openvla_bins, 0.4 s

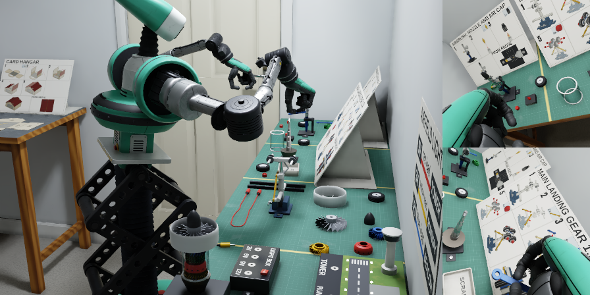R 248 -106 1723, 1 96 29, 80 -19 57, 0, tips 18 36 106, 19 55 107, 6 46 62, -10 42 56, -22 41 51. L 84 -226 2111, 3 96 29, -99 6 -10, 10, tips 17 -29 106, 18 -65 108, 6 -43 74, -10 -40 66, -22 -39 60. Base. Camera 617, -2 -96 -29

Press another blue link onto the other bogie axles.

128 128 128 128 128 128 0 128 128 128 128 128 128 128 128 128 128 128 128 128 128 128 128 128 128 128 128 128 27 128 128 128 128 128 128 128 128 128 128 128 128 128 128 128 160 187 85
